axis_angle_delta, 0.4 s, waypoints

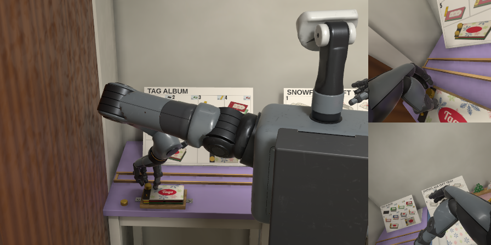R 489 -93 1213, 12 86 -50, 99 -15 -1, 96, tips 17 -13 122, 29 106 123, 6 107 125, -18 107 121. L 441 540 851, 0 -1 -100, -44 -90 1, 35, tips 17 -21 123, 26 -72 125, 6 -73 124, -13 -40 67. Base. Camera -1015 40 1787, 88 23 -42, 24 -97 -1

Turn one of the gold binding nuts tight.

right position: 0.0 0.0 0.0
left position: 0.1 0.2 0.1; rotation: 0.01 0.01 1.00 18.0; gripper: 3.0; thumb: 0.0 -0.4 0.0; index: 0.0 0.2 0.0; middle: 0.0 0.2 0.0; ring: 0.0 -0.1 0.0
base: 0.0 0.0 0.0
